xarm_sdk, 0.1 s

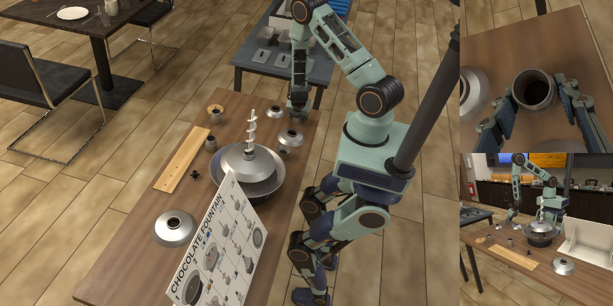R 292 -344 742, 0 -57 -82, -100 -1 0, 49. Base. Camera 166 1033 1777, 22 -69 -69, -94 -34 4
arm.set_servo_cartesian([292.2, -344.2, 742.1, 179.7, -34.5, -89.2])
arm.set_gripper_position(304)
base.move(0.0, 0.0, 0.0)

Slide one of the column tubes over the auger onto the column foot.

arm.set_servo_cartesian([292.5, -343.2, 756.1, 179.7, -34.5, -89.1])
arm.set_gripper_position(244)
base.move(-0.1, 0.1, 0.0)
